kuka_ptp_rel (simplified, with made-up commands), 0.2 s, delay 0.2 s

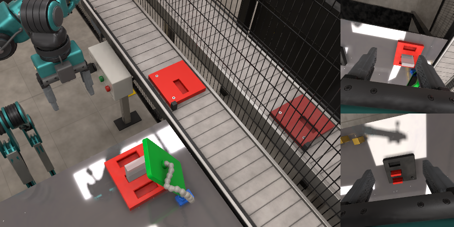R joints 109 10 -84 78 -74 103 -110, 451 3 206, 0 0 -100, 0 100 0, 94. L joints 4 112 28 123 -59 95 -139, 316 324 239, 17 0 -99, 0 100 0, 76. Torso joints 138. Camera 829 249 872, -46 32 -83, 53 85 3

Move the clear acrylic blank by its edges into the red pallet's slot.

L: PTP_REL {A1 3.17, A2 -12.05, A3 -3.83, A4 3.25, A5 -14.22, A6 1.13, A7 -0.66}
